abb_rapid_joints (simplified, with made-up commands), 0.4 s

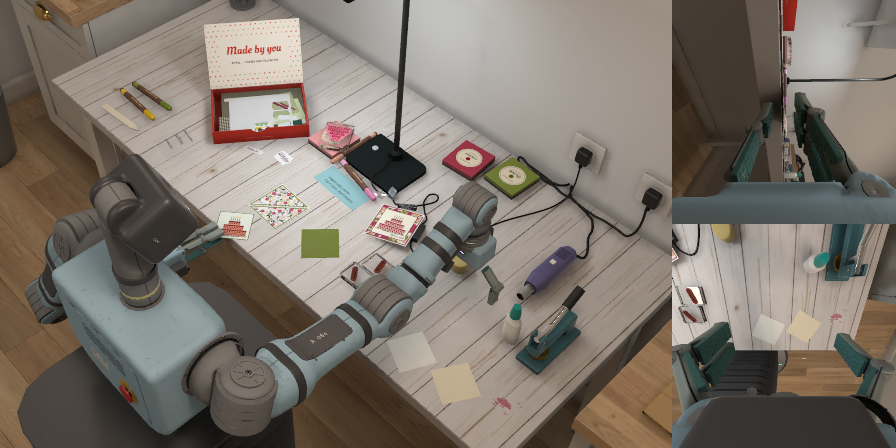R joints 75 0 43 0 -114 0, 569 -212 218, 6 0 -100, 0 -100 0, 120. L joints -19 28 71 6 39 -69, 387 377 1, 100 -9 1, -1 0 100, 26. Torso joints 304. Camera -310 -784 1527, 46 49 -75, 73 -69 0
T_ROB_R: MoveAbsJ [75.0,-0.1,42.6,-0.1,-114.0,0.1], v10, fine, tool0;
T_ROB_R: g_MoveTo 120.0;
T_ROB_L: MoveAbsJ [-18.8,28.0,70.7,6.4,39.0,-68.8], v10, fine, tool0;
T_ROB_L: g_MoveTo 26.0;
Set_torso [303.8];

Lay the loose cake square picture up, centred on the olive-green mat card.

T_ROB_R: MoveAbsJ [75.0,-0.1,42.4,-0.1,-113.9,0.1], v10, fine, tool0;
T_ROB_L: MoveAbsJ [-18.7,28.0,70.8,6.2,38.6,-68.7], v10, fine, tool0;
T_ROB_L: g_MoveTo 0.0;
